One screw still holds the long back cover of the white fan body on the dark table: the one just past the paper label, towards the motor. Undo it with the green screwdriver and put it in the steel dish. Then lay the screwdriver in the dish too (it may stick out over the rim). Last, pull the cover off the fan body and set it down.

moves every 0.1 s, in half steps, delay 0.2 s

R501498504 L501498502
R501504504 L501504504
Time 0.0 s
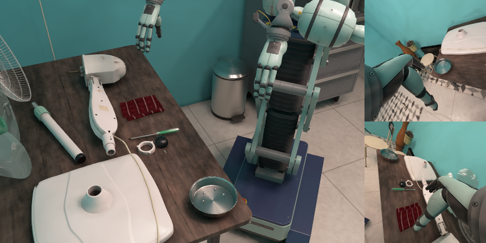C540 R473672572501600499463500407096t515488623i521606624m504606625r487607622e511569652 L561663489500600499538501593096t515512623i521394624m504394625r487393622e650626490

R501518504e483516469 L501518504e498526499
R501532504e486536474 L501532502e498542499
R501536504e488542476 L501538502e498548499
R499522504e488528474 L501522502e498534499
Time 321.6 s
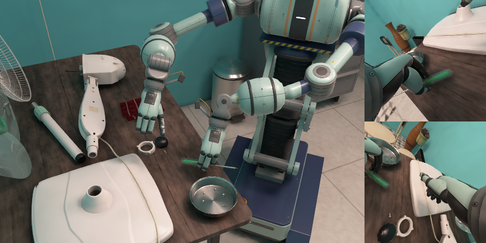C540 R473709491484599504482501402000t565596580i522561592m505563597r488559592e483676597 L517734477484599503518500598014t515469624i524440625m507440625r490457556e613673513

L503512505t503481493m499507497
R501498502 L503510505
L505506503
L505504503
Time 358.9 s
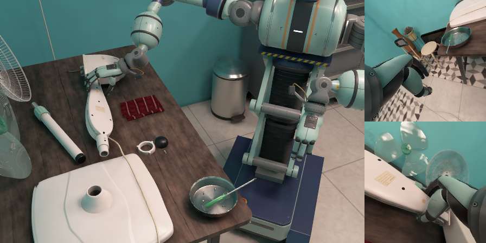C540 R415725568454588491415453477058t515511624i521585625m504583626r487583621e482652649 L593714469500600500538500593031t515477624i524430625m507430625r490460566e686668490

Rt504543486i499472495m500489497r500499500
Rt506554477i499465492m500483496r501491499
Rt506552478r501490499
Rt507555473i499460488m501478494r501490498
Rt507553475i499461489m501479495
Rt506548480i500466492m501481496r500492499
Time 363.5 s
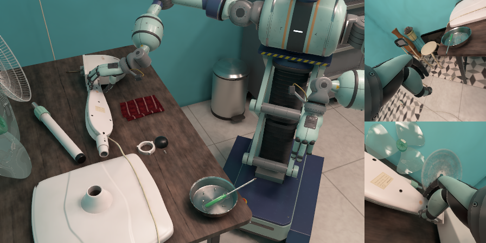C540 R416721568452588501414453483041t515519624i521575626m504574625r487575621e482655648 L593714469500600500538500593031t515477624i524430625m507430625r490460566e686668490

R498494516476482496500
R497496518475482493500
R497496518477482494500
R498496516476482496500
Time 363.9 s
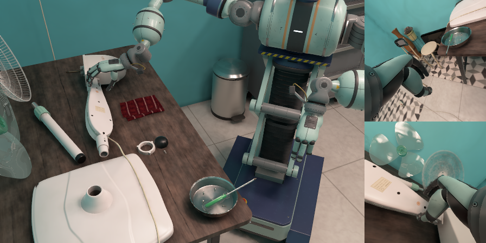C540 R417719569454588488414453481061t515509624i521585626m504585625r487585621e484648651 L593714469500600500538500593031t515477624i524430625m507430625r490460566e686668490

R498498516474482495500
R500498516474482495500
R500498515483486495500
hold
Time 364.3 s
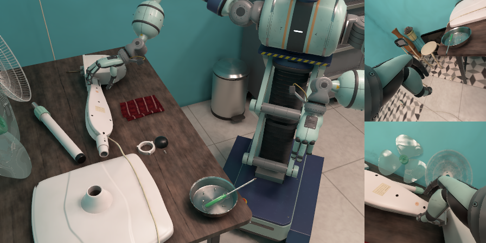C540 R417719571461586467415453478063t515508624i521586625m504585625r487586621e488642656 L593714469500600500538500593031t515477624i524430625m507430625r490460566e686668490

hold
hold
hold
hold
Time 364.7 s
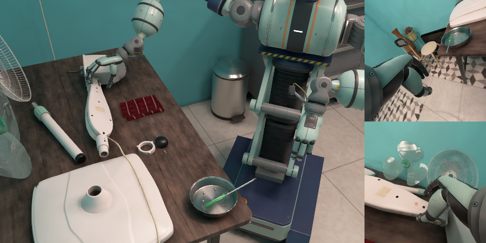C540 R417718572465584458415453476063t515508624i521586625m504585625r487586621e489642659 L593714469500600500538500593031t515477624i524430625m507430625r490460566e686668490

Rt500497500i499503500m500494498r500498500
Rt500491501i497510501m501475487r500483495
Rt500484499i495516499m501463469r502459475
Rt500483498i495516498m502467455r503458456
Rm501483464r504474453
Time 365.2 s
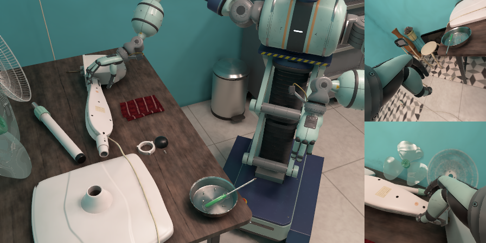C540 R417719572465584458415453476063t515505625i520590626m504576622r487581621e489642659 L593714469500600500538500593031t515477624i524430625m507430625r490460566e686668490

Rr502493469
Rm501499494r500499490
Rt501499500m500500498r500501496
hold
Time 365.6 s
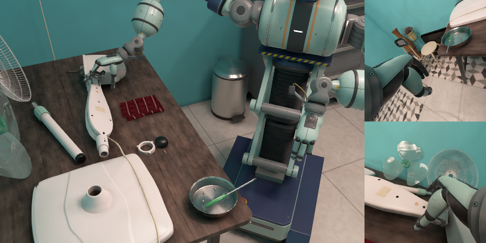C540 R417719572465584458415453476072t514488623i515606624m506544577r490540570e489642659 L593714469500600500538500593031t515477624i524430625m507430625r490460566e686668490

Rm500500499
Rr500500499
R499502504t500503501i500493502
R494510507496500499500t500506502i500489502
R492516506496498499500t500509501i500487501
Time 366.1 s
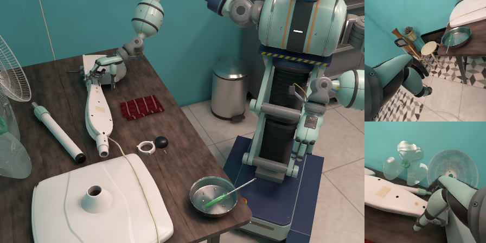C540 R417719572465584458415453476073t515487623i515606624m506544574r490541566e489642659 L593714469500600500538500593031t515477624i524430625m507430625r490460566e686668490

R491520504496496501500t500510501i500489500
R491520504t500511500i500490500
R491514504498500499500t499510500i500496500
R493512502t499502500i500498500
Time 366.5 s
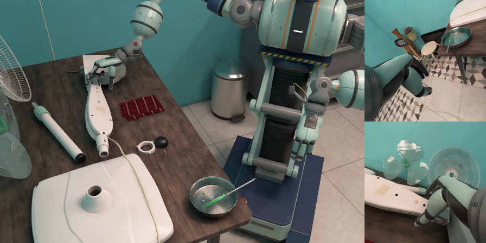C540 R415722573466583456415453476056t516497625i515591625m506544574r490540566e488645658 L593714469500600500538500593031t515477624i524430625m507430625r490460566e686668490

Rt500517500i501480498m500500498r500500498
R499504504t500500499i500498500m500501500r499500500
Rt500502499m500500501r500500501
R503502503t500497499i500507500m500500501r500500501
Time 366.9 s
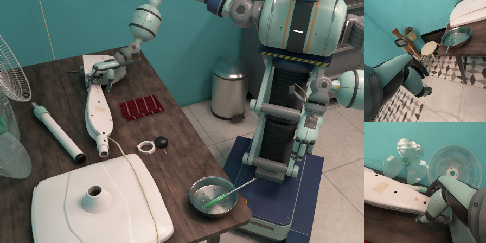C540 R413725572467583455415453477042t515506625i515583625m506544574r490540566e487647657 L593714469500600500538500593031t515477624i524430625m507430625r490460566e686668490

hold
Ri500501500
Rt500502500i500499500
R499500504499500502500i500498500
R497498503499500504500
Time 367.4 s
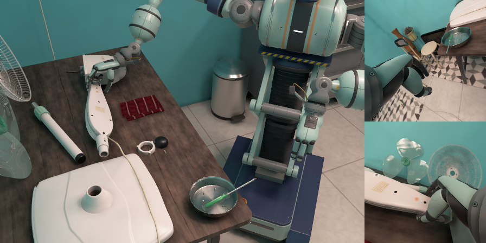C540 R413725572466583455415453477041t515509624i515585625m506544574r490540566e487648657 L593714469500600500538500593031t515477624i524430625m507430625r490460566e686668490

hold
hold
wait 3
R501502504
hold
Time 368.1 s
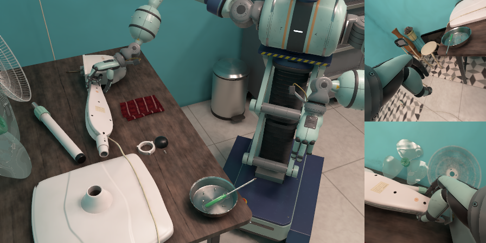C540 R413725572465582455416452477038t515511624i515583625m506544574r490540566e487648657 L593714469500600500538500593031t515477624i524430625m507430625r490460566e686668490

hold
Ri500499500
Rt500504500i500496500
Rt500507500i500492500
Rt500510500i500490500
Rt501509499i501491499m500500499r500500499
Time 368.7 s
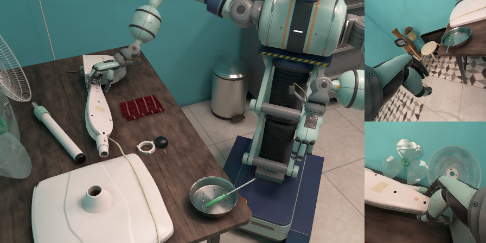C540 R413725572465582455416452477035t515513624i515581625m506544574r490540566e487648657 L593714469500600500538500593031t515477624i524430625m507430625r490460566e686668490

Rt502529494i503472493m500500497r500500497
Rt505548481i506453480
Rt507555473i508447472m500500497r500500497
Rt507557471i509445470m500500497r500500497
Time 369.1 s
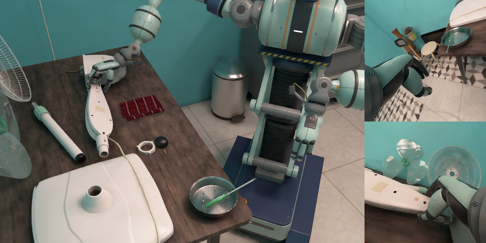C540 R413725572465582455416452477029t515517624i515577625m506544572r490540564e487648657 L593714469500600500538500593031t515477624i524430625m507430625r490460566e686668490

Rt507555472m500500497
Rt506550475i509443471m500500497r500500497
Rt506544479i509443475m500500497
Rt504540483i508446479m500500497r500501497
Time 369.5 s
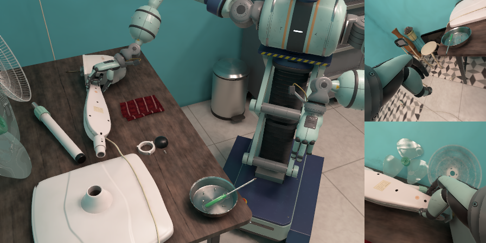C540 R413726572466583455415452477024t515524623i514583624m506544569r490541561e487648657 L593714469500600500538500593031t515477624i524430625m507430625r490460566e686668490

Rt504537485i508449482m500500497r500501497
Rt503534487i506452485m500500497
Rt503532489i506455487r500501498
R501492504t503530490i506458489m500501498
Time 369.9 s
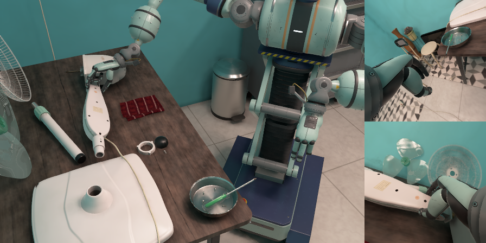C540 R413725572466583455415452477025t515523624i514582624m506544565r490541557e487648657 L593714469500600500538500593031t515477624i524430625m507430625r490460566e686668490

Rt502530490i504460489r500501499
R504494501i500463489
Rt501540486i493462486
Rt503541485i497461485
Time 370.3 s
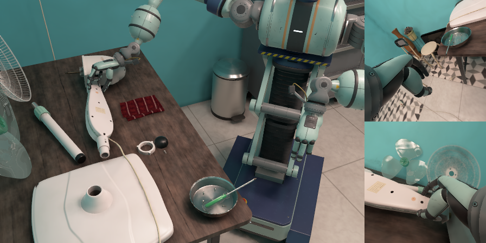C540 R413724572465582455415452478028t517517624i525575626m506545563r490543556e487648657 L593714470500600500538500593031t515477624i524430625m507430625r490460566e686668490

Rt505538487i500463487
Rt506535489i502467489
Rt506532491i502470491
Rt505529492i505473493r500496506
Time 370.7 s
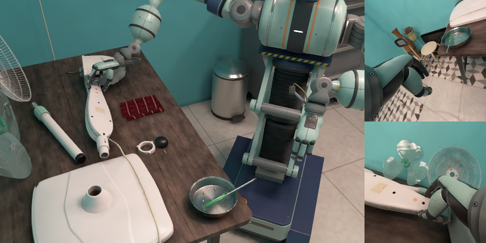C540 R413724572465582455416451477027t514518624i514574625m506545563r490543556e487648657 L593714469500600500538500593031t515477624i524430625m507430625r490460566e686668490

R498508506501500498500t502526493i503476493r499499510
Rr499499510
R499512502i502480494r500498509
Rr501497507
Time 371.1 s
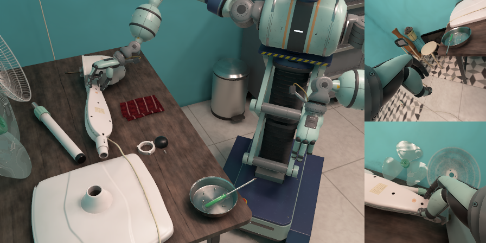C540 R413723572465582455416451477019t517523624i516570625m506545563r490540563e487647658 L593714470500600500538500593031t515477624i524430625m507430625r490460566e686668490

Rt501523493r501497506
Rt500522493i502480494r500497506
hold
hold
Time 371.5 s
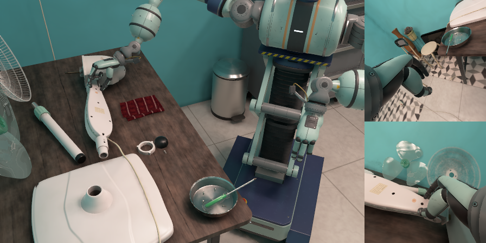C540 R413723572465582455416451477019t518523624i516570625m506545563r490537572e487647658 L593714470500600500538500593031t515477624i524430625m507430625r490460566e686668490

hold
R499504504t500511497i501490497r500499503
R499498504t501500500i501500500r500500499
R499498504t500499500i500501500
Rr500501498 L501498502
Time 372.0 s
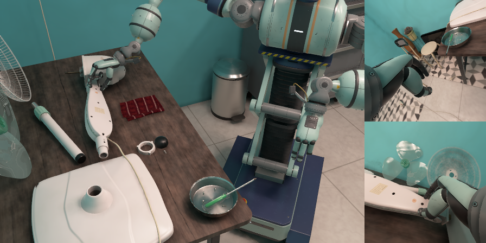C540 R413723572465582455416451477019t517523624i516570625m506545563r490535576e487647658 L593714469500600500538500593031t515477624i524430625m507430625r490460566e686668490

Rt500499500i500503500
Rt500498500i500503500m500500501
Rt500495500i500506500r500500499
Rt499491500i499510501m500499505r500502495
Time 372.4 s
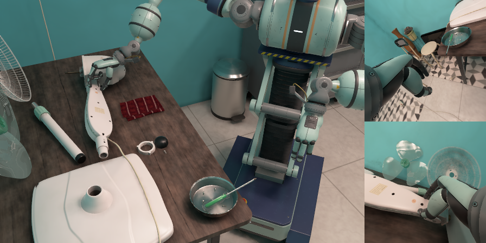C540 R413722572465582455416452477021t517522624i516571624m506545563r490536575e488647658 L593714469500600500538500593031t515477624i524430625m507430625r490460566e686668490

R502502499t498489501i499512501m500498507r500503494
R502504492500498500500m500498508r500502496
R500508494i500503500m500500506r500502497
R498510499m500501504r500502497
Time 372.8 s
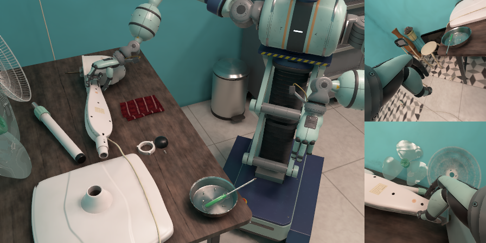C540 R413723572466582455415452477034t517514624i515581625m506544567r490537570e487647658 L593714469500600500538500593031t515477624i524430625m507430625r490460566e686668490

R497510503
R497506503
hold
hold
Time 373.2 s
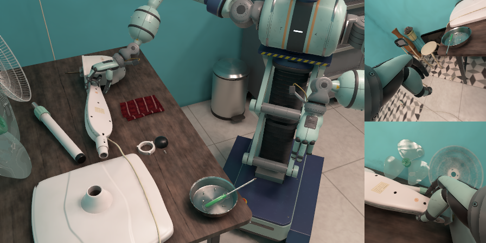C540 R412725571466583455416452476040t515509625i515584625m506544574r490540566e486649657 L593714469500600500538500593031t515477624i524430625m507430625r490460566e686668490

hold
hold
hold
R501502504
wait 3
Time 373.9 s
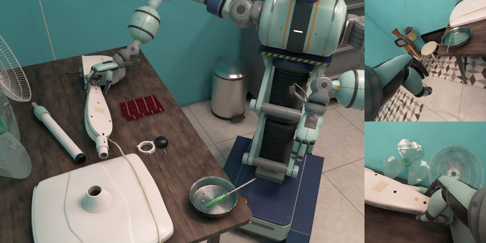C540 R412725571466582455416452476040t515509625i515584625m506544574r490540566e486649656 L593714469500600500538500593031t515477624i524430625m507430625r490460566e686668490

R501500502t500502500i500498500
Ri500496500
R501502504t500510499i500489499m500500498r500500498
Rt500501500i499500500m500500501r501500500
Rm500500501r500500501
Rr500500501
hold
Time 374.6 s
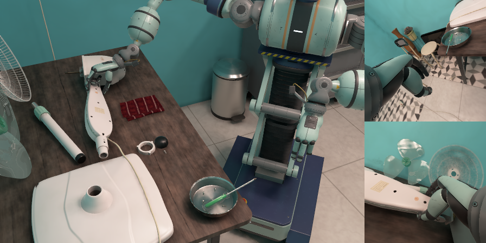C540 R412726571466582455416452476034t515514625i515580625m506544574r490540565e486650656 L593714469500600500538500593031t515477624i524430625m507430625r490460566e686668490

hold
Rt500503500i501497500
Rt500505500i501495500
Ri500495500
Rt500504500i499500500
Rt500504499i500496500
Rt501513498i502486498m500500497r500500498
Rt501523495i503476495r500500497
Rt502525494i503474494m500500497r500500497
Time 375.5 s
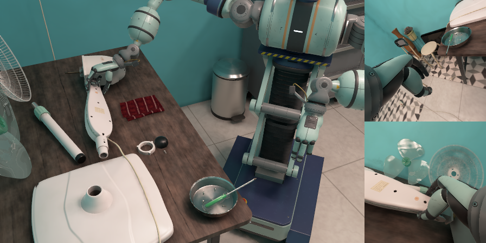C540 R412726571466582455416452476031t515515625i515579625m506544574r490540566e486650656 L593714469500600500538500593031t515477624i524430625m507430625r490460566e686668490

Rt502527494i503473494m500500497r500500497
Rm500500497r500500497
Rm500500497r500500497
Rm500500497r500500497
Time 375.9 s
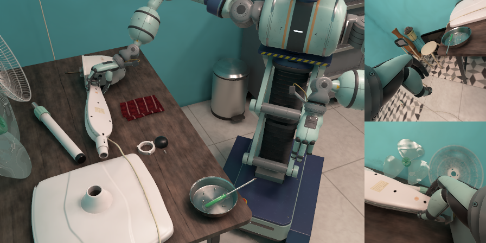C540 R412726571466582455416452476029t515517624i516577625m506544570r490540562e486650656 L593714469500600500538500593031t515477624i524430625m507430625r490460566e686668490

hold
Rm500500497r500501497
R501500502
Rm500500497r500501498
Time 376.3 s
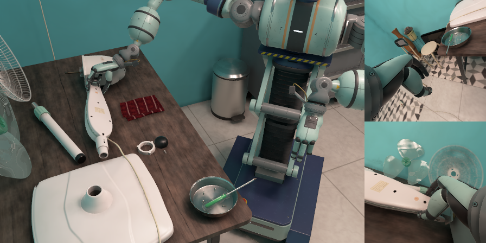C540 R412725571466582455416452476029t515517624i516577625m506544567r490540559e486650656 L593714469500600500538500593031t515477624i524430625m507430625r490460566e686668490

hold
Rm500501498r500501499
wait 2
Rt503535489i503466489r500501500
Rt504537488i504464488
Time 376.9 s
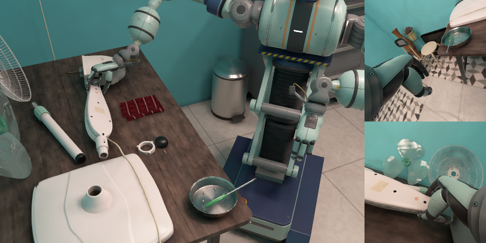C540 R412725571466582455416452476030t515517624i516577625m506545563r490542556e486650656 L593714469500600500538500593031t515477624i524430625m507430625r490460566e686668490

R501502502
Rt505535490i506466490
Rt504531491i505469491
Rt503527493i504473493r500500499
Rt502524495i502477495
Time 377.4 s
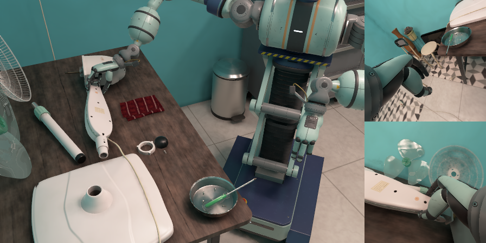C540 R412725570466582455416452476029t515517624i514577625m506545563r490543556e486650656 L593714469500600500538500593031t515477624i524430625m507430625r490460566e686668490

Rr499499506
Ri503476495
Rr500499507
Rr500500508
Rr500500507
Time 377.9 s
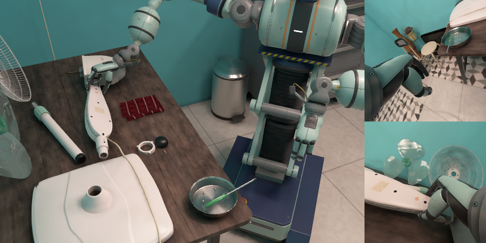C540 R412725570466582455416452476030t515517624i514577625m506545563r489542561e486650656 L593714469500600500538500593031t515477624i524430625m507430625r490460566e686668490

Rr500499506
Rr500498504
hold
hold
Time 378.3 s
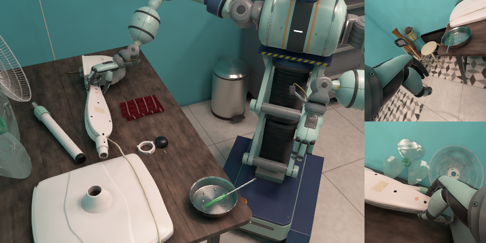C540 R412725571466582455416452476030t515517624i515577625m506545563r490541570e486650656 L593714469500600500538500593031t515477624i524430625m507430625r490460566e686668490

hold
Rr501498504
hold
Rr500498504
Rr500498504
Rr500499504
Rr500499504
Rr500499505
hold
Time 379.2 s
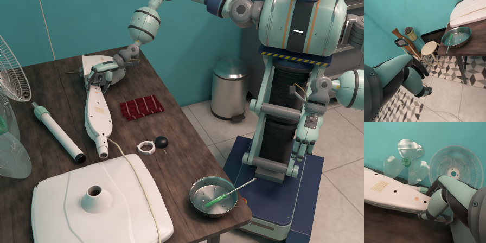C540 R412725571466582455416452476030t515517624i515577625m506545563r490536579e486650656 L593714469500600500538500593031t515477624i524430625m507430625r490460566e686668490

hold
Rr500502507
Rr500503507
Rr500502507
Rr500501506
Rr500500505
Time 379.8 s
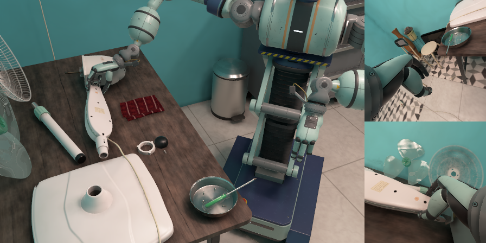C540 R412725571466582455416452476030t515517624i515577625m506545563r490537588e486650656 L593714469500600500538500593031t515477624i524430625m507430625r490460566e686668490

Rr500501505
Rr500501505
hold
Rr499502505
Rr499503506
R499502502r499504506
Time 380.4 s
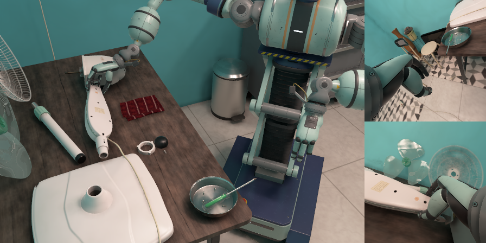C540 R412725571465582455416452476029t515517624i514577625m506545563r490538596e486650656 L593714469500600500538500593031t515477624i524430625m507430625r490460566e686668490

Rr500505507
Rr500508508
Rr500511509
Rr501511509
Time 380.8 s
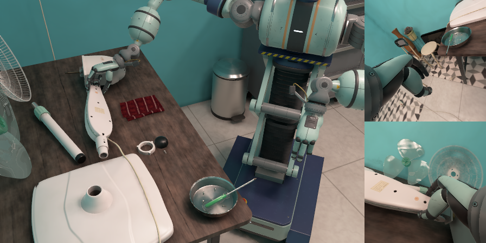C540 R412725571465582455416452476029t515517625i515577625m506545563r489538599e486649656 L593714469500600500538500593031t515477624i524430625m507430625r490460566e686668490

Rr500511509
Rr498512508
hold
Rr497512508
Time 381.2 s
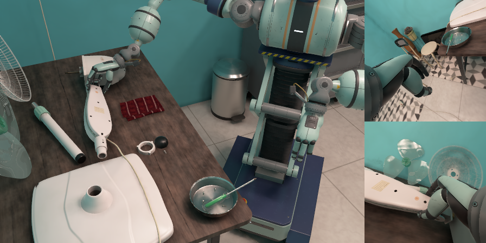C540 R413725571465582455416452476029t515517625i514577625m506545563r489543604e486649656 L593714469500600500538500593031t515477624i524430625m507430625r490460566e686668490

R495506503
hold
hold
Rm499499506r501503505
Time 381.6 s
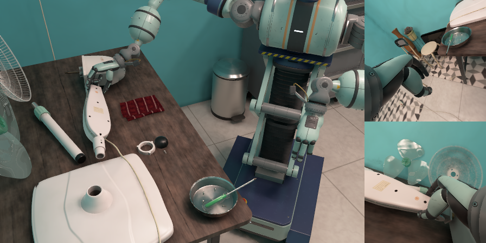C540 R413725570465582455416452476029t515517625i514577625m506545563r488547606e486649656 L593714469500600500538500593031t515477624i524430625m507430625r490460566e686668490

Rm500500508r501504505
Rm500500508
Rm500501508r501507506
Rm500500506r500509507
Rm500499505r499511507
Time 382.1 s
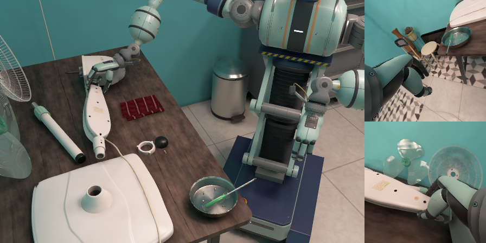C540 R413725571465583455416452476029t516517625i514577625m506544570r489546606e486649656 L593714469500600500538500593031t515477624i524430625m507430625r490460566e686668490

Rm500498505r498512507
Rm500498504r497512507
hold
hold
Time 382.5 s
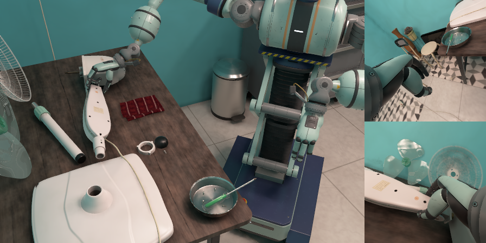C540 R413725571465583455416452476028t516517625i514577625m506543577r489547607e486649656 L593714469500600500538500593031t515477624i524430625m507430625r490460566e686668490

R495504503
R497502503
R499498504
R501494504
R501492502
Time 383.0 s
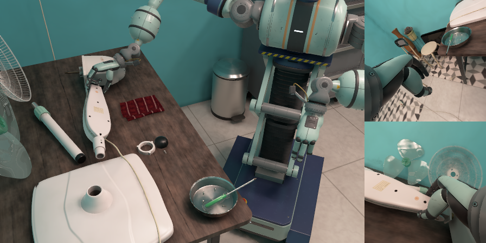C540 R413725571465583455416452476028t516517625i514577625m506542579r488549607e486649657 L593714469500600500538500593031t515477624i524430625m507430625r490460566e686668490

R503492503m500499505r502497502
R503492503r502493501
R503492503m500499505r502493501
Rm500499505r500501503
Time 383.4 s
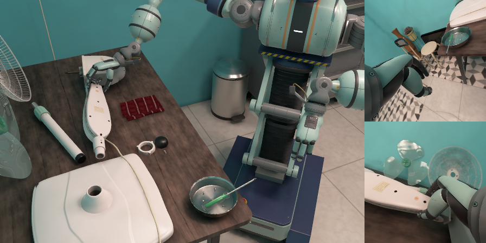C540 R413723571466583455416452476027t516517625i514577625m506541580r487556613e487648657 L593714469500600500538500593031t515477624i524430625m507430625r490460566e686668490

R503496505r499505505
Rm500499505r499507505
hold
hold
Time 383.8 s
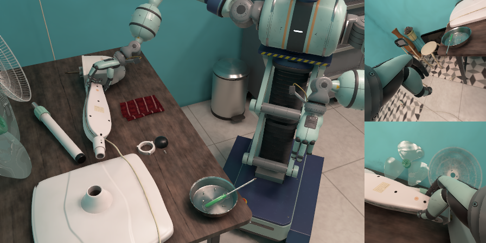C540 R414722571466582455416452476027t516517625i514577625m506540587r489552615e487647658 L593714469500600500538500593031t515477624i524430625m507430625r490460566e686668490

Rm499500505r500503501
Rr500503502
Rm500500505r499504502
Rm500500505
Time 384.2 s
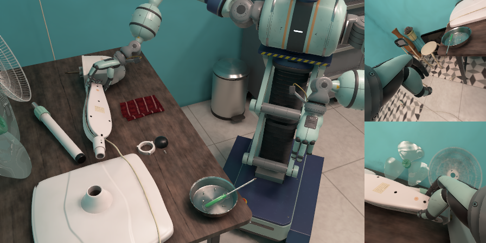C540 R414722571466582455416452476026t516517625i515577625m505539593r488556619e487647658 L593714469500600500538500593031t515477624i524430625m507430625r490460566e686668490

R499500504m500501505
Rm500502506
hold
R499498504502502501500
R501496504510506503500
R501494502514508504500
R504496501515508504500m499502506r500498499
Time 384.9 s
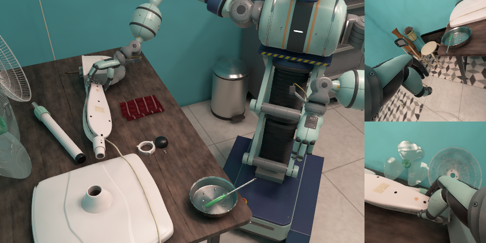C540 R414722571465583456416452476025t515517625i514577625m506537597r488557619e487647658 L593714469500600500538500593031t515477624i524430625m507430625r490460566e686668490

R506496500512506503500m499502506
Rm499503506
Rm499504507
Rm500505507
